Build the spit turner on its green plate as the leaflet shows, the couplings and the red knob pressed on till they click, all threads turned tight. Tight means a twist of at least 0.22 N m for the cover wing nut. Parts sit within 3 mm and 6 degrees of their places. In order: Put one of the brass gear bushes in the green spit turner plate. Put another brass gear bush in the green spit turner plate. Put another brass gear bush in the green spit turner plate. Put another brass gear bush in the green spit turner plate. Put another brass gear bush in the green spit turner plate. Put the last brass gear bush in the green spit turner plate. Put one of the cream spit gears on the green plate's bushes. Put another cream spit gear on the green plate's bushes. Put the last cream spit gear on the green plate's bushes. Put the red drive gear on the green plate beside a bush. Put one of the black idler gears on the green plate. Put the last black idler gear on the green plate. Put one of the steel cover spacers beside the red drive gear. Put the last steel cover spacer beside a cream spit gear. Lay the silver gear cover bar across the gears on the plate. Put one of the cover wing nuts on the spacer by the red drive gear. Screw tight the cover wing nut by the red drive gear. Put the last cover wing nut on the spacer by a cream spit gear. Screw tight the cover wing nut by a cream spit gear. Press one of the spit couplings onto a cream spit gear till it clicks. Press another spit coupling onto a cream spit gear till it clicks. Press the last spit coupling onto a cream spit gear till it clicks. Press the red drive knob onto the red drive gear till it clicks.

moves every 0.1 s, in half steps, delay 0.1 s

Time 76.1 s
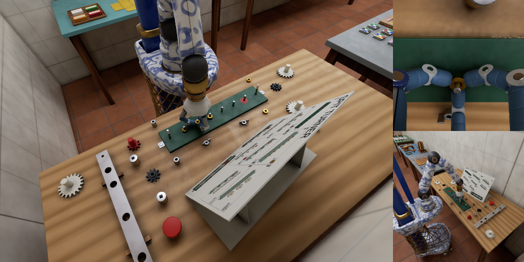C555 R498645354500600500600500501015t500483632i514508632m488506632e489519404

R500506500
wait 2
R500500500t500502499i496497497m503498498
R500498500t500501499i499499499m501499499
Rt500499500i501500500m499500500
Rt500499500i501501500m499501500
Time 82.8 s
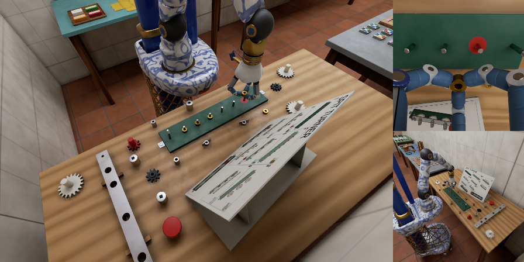C555 R538629373501600500600499502015t500484632i514507632m487507632e497515418

R418520478
R439526481
R466528487
R485524494
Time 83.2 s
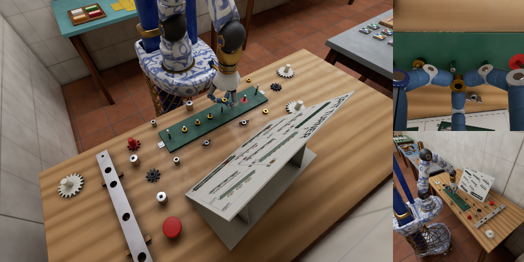C555 R522634370501600500600499502015t500484632i514507632m487507632e491514419

R497514498
hold
hold
R500500500
R501502498
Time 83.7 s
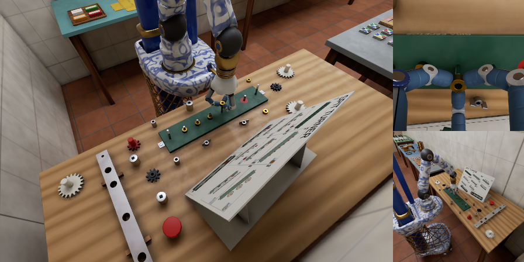C555 R522636369500600500600500501015t500484632i514507632m487507632e492515416

R501504498
R501508498
R500510500
R500510500
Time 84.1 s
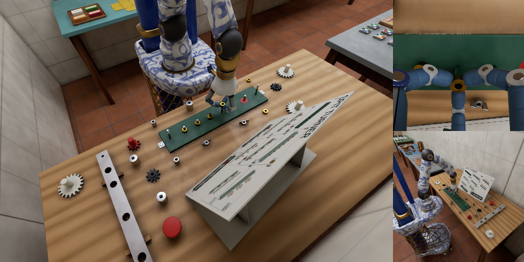C555 R522638369500600500600500501015t500484632i514507632m487507632e493515415

R500510500
R500510500
R500512500
R500512500
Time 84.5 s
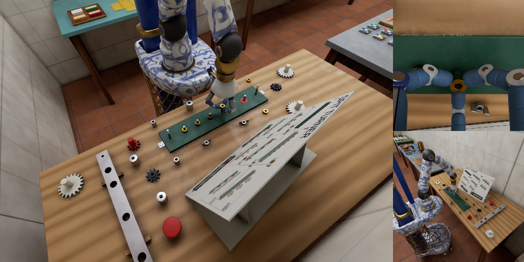C555 R522640369500600500600500501015t500484632i514507632m487507632e494516414

R500510500
R500510500
R500510500
R498510499
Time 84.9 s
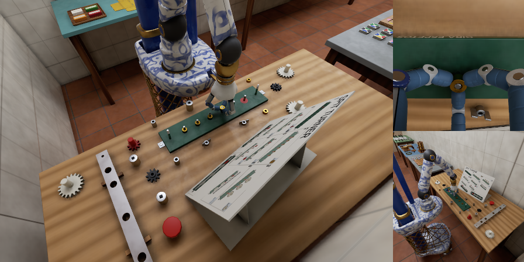C555 R522643369500600500600500501015t500484632i514507632m487507632e495517412

R498510499
R500510500
R502512501e514504496
R500512500
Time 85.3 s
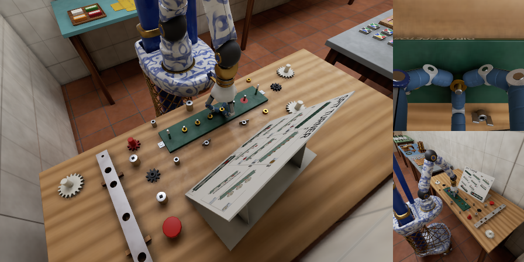C555 R522645369500600500600500501015t500484632i514507632m487507632e496517411

R500510500
hold
R500498500
hold
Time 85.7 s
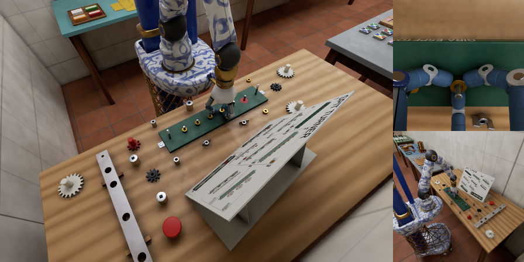C555 R522646369500600500600500501015t500484632i514507631m487507632e498518410

R500500500
hold
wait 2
Rt500502499i496499498m503498498
R500498500t500501500i499500500m501499500
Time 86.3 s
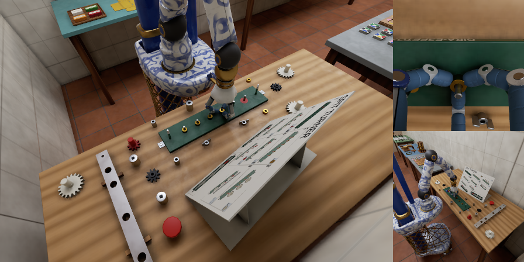C555 R522646369500600500600500501015t500484632i514507631m487507632e497518410

Rt500499500i501500500m499500500
Rt500498500i501500500m499501500
Rt500498499i502501499m498501499
R500496500t500497500m498502500
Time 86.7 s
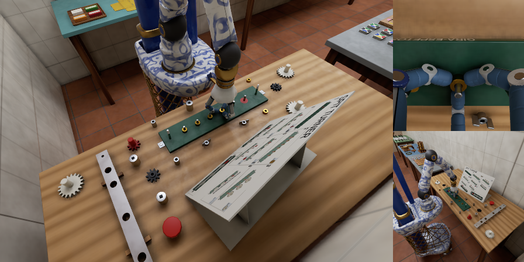C555 R522646369500600500600500501018t500482632i515508632m486507632e497518410

R500480500t500494500i505503500m494504500
R501464503t500492501i508505501m492505501
R512450519500498500500
R526446538500494500500
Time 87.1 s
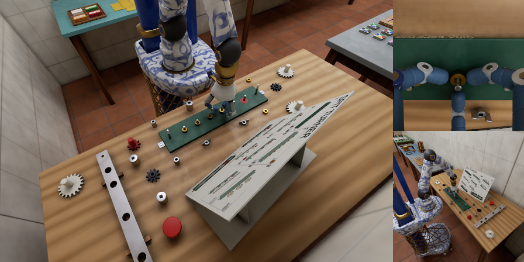C555 R522642369500600500600500501029t500476632i519510632m481511632e495516413

R547456566500492500500
R563470587500490500500t500499500m499501500
R570484598500490500500
R575492603503490499500
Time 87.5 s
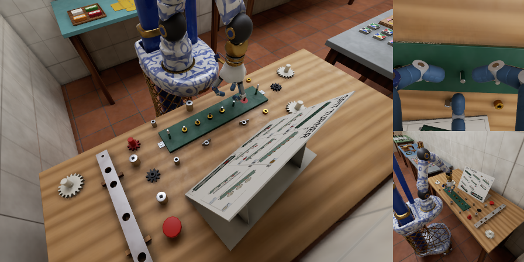C555 R531633382500600499600500507038t500473633i524513632m477513633e492513424

R575496606503488499500
R572500604503488499500
R569510600503490499500
R560520585501492498500
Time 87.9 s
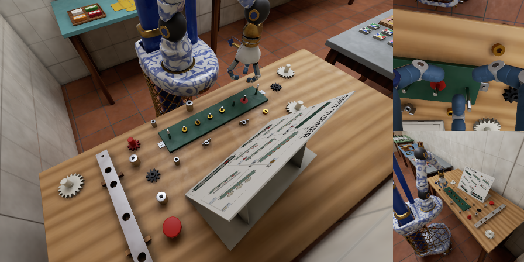C555 R547631404500600499599501515039t500472633i524513632m476514633e495513429

R538540554
R513556521
R502552501503500499500
R500534500
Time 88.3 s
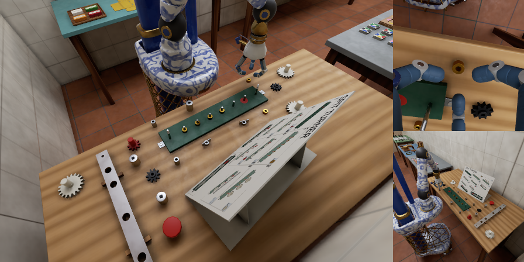C555 R556639416500600499598501519039t500472633i524513632m476514633e504516428

R500516500
hold
hold
R500500500
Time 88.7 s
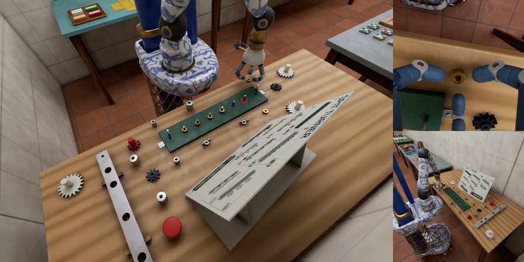C555 R556644416500600500598500519039t500472633i524513632m476514633e508517426

R500502500t500504500i498499501m503498500
R501508498t500506500i496498501m505497500
R500516496i496498500
R499516497t500504500i495498500m505497500
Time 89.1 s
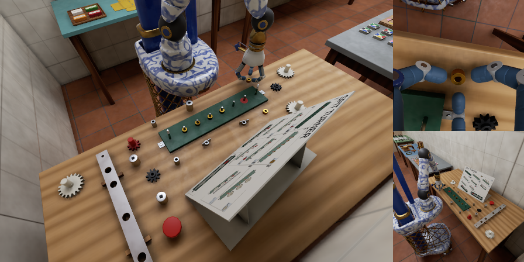C555 R556645415500600500598500519032t500477633i521512633m480512633e508517426

R498514499t500503500i495497500m505497500
R500512500t500503500i495497500m505497500
R500508500t500503500i495497500m505497500
R500504500t500504500i495497500m505497500
